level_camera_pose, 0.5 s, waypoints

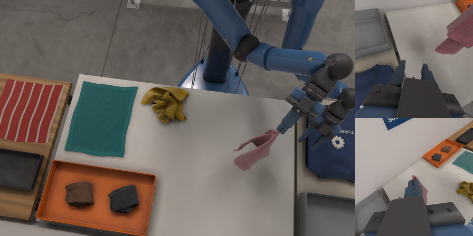R 305 758 217, -55 55 -63, -75 0 66, 3. L 501 1013 230, -41 73 -54, -80 0 60, 44. Base. Camera 2039, -1 95 32, 100 1 0
R576689304445555437425500566003 L625753308459573446420500560044 B500500500

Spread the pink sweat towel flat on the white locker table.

R568696299449559438422499563000 L623754307460574446420500560044
